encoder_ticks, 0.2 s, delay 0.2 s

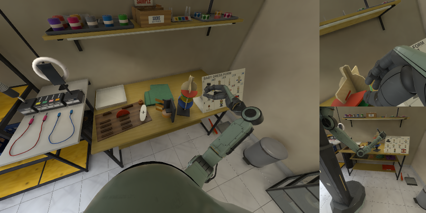R joints 64 33 99 69 -84 16, 557 -405 1103, 65 62 -45, 75 -61 25, 13, tips 19 40 149, 31 72 150, 8 72 150, -14 48 80. Torso joints 564. Base. Head -11 48. Camera 107 -16 1543, 66 -13 -74, -19 -98 0
2777,2424,3170,2830,1088,2228,13,19,40,149,31,72,150,8,72,150,-14,48,80,564,0,0,2048,1924,2592

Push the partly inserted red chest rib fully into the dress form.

2735,2472,3118,2758,1017,2355,13,20,40,149,31,72,150,8,73,150,-14,48,79,564,0,0,2048,1924,2592
